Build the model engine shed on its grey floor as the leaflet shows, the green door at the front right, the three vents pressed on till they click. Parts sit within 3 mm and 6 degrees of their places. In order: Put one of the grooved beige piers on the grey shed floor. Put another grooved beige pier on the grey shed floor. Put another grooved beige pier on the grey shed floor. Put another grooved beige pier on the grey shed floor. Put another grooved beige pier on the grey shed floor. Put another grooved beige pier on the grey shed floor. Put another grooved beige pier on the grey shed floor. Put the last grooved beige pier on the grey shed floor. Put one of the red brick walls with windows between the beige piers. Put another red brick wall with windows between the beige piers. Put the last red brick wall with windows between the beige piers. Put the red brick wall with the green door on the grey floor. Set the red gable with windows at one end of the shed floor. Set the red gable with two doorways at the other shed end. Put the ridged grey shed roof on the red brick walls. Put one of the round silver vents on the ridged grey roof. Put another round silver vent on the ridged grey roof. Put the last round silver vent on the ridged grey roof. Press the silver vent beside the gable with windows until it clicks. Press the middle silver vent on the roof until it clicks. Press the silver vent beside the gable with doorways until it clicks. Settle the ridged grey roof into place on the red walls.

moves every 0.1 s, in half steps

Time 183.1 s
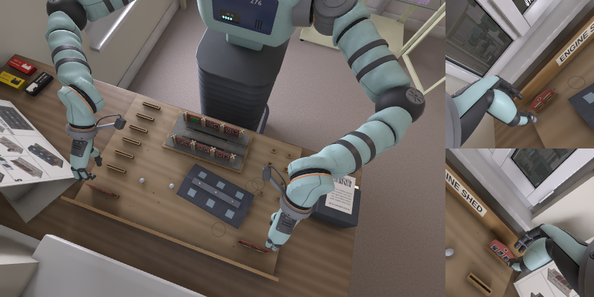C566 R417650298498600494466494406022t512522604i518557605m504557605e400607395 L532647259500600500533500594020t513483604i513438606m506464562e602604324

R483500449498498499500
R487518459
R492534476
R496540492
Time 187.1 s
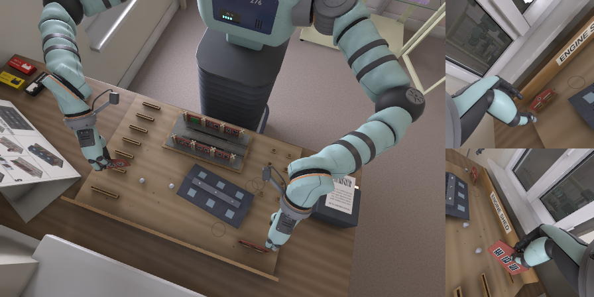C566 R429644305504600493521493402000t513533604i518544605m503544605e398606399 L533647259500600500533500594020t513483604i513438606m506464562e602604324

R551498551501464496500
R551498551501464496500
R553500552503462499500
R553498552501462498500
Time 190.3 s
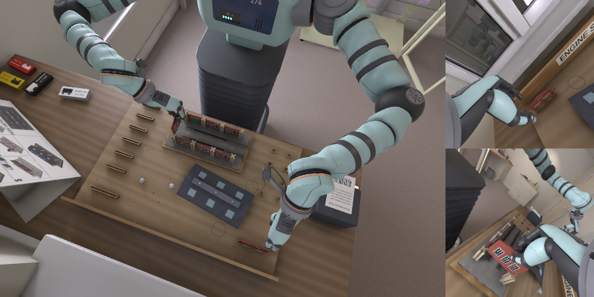C566 R469651343512599503594489468000t513533604i518544605m503544605e397616404 L533648259500600500533500594020t513483604i513438606m506464562e602604324

R499504502
hold
hold
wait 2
R502506505497500503500
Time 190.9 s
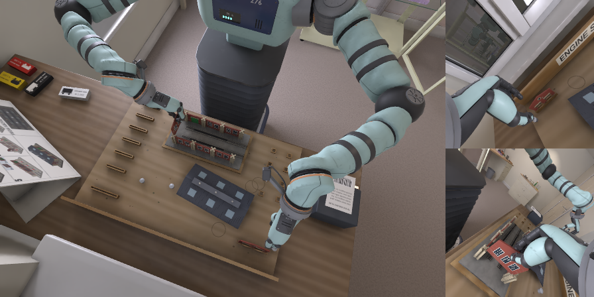C566 R469652343512599503594489468000t513533604i518544605m503544605e397616404 L533648259500600500533500594020t513483604i513438606m506464562e602604324

R504516508492500505500
R504522508490500503500
R504528508493500502500
R502530505
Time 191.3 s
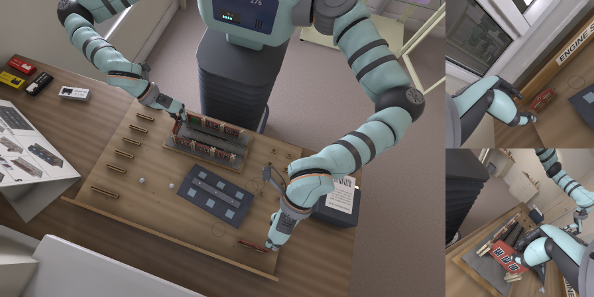C566 R470657343510599498594490468000t513533604i518544605m503544605e397620406 L533647259500600500533500594020t513483604i513438606m506464562e602604324

R500528504
R499518502
R499508502
R501502503
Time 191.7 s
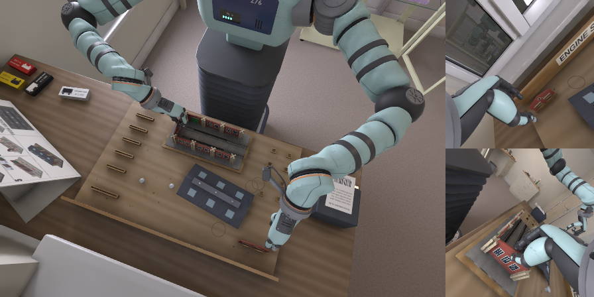C566 R470662344510599497594490469000t513533604i518544605m503544605e398622407 L533648259500600500533500594020t513483604i513438606m506464562e602604324

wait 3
Rt500511496m501495497
hold
hold
Li500499500
Lt500506501i501492501m499500507
Lt500516501i503483501m498488529
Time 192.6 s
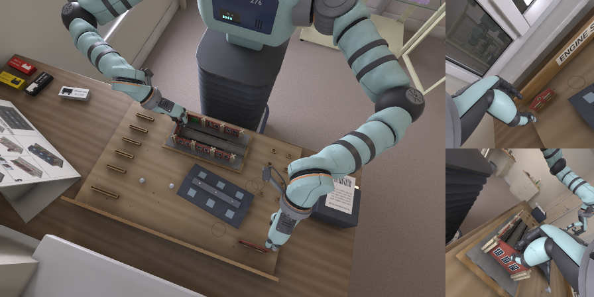C566 R470662344510600497594490469000t512533604i518544605m503544605e398623407 L533648259500600500533500594021t513484604i513437606m506464563e602604324

Lt500523500i504478499m498469540
Lt500521498i504481497m499451533
Lm500462516
Lt500506498m500476502
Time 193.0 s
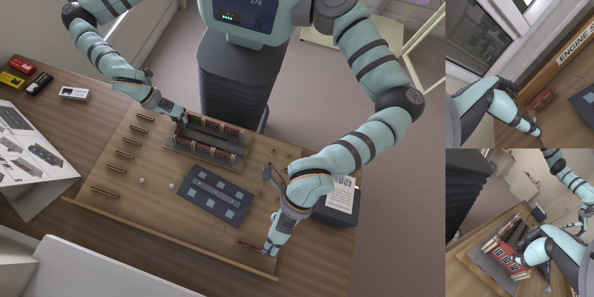C566 R470662344510600497594490469000t512533604i518544605m503544605e398623407 L533648259500600500533500594078t512508604i517413604m503422606e602604324

Lm500488500
hold
Lm500496500
hold
Rm500496498 Lt500499501i500501501
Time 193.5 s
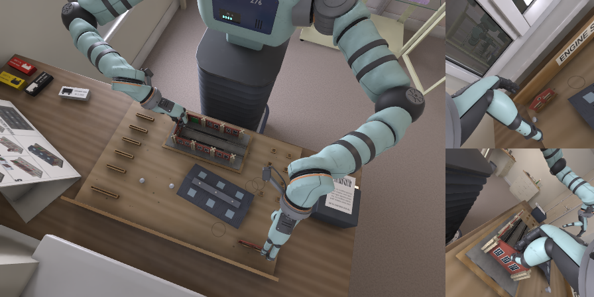C566 R470662344510600497594490469000t512533604i518544605m503544605e398623407 L533648259500600500533500594081t512510603i517411604m503410605e602604324

Rt500505499i500496499m500498499 L494492498t500489502i500511502m500506500
R500496500t500499500i500501500m501500500 L486488491497500501500t500483501i500516501m500512500
Rm500501500 L477492481496500500500m500512500
R501496503t500499500i500502500m500502500 L469502469495500502500t500490500i500510500m500512500
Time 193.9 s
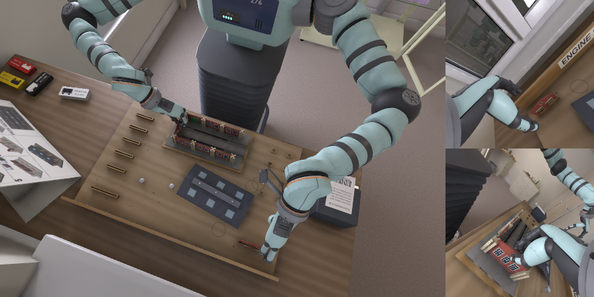C566 R470662344510600497594490468001t512531604i518545606m504545605e398623407 L530647256500600498533502594060t513496605i517425605m504420605e598604323

Rt500498500i500502500m500502500 L471524474495500502500t500490500i500510500m500512500
R499496502t500497500i500503500m500503500 L485548488493500502500t500486500i500512500m500512500
R501478503t500491500i500510500m500510500 L497554497493500502500t500487500i500511500m500512500
R501452503499504502500t500493500i500510500m500510500 L499544502t500491500i500505500m500512500
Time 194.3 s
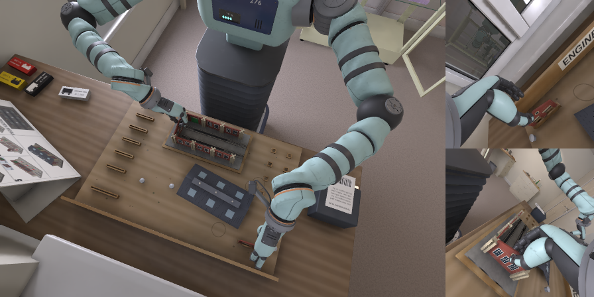C566 R470660344510599497594490469009t512527604i518549606m504549605e397621407 L525656252499600495533506594034t512483605i517438605m504435605e593610322

R499430502501512503500 L501526503497500501500t500497500i500505500m500505500
R495416502503522503500 Lt500498500m500505500
R473426503502528505500 Lt501497499i500504499m500501499
R444452502502528505500 Lt500499500i500502500m500503500
